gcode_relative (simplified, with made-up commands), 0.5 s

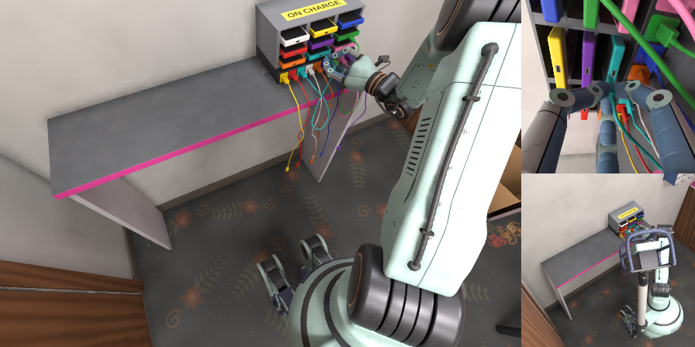R 527 -278 926, 97 21 -13, -20 33 -92, 3, tips 0 -5 146, 7 10 146, -10 6 147. Base. Head -25 62. Camera 40 182 1389, 43 -20 -88, -42 -91 0

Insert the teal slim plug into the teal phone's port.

G91 G1 X7.7 Y0.6 Z-6.1 A0.1 B-0.1 C0.3 S0.0
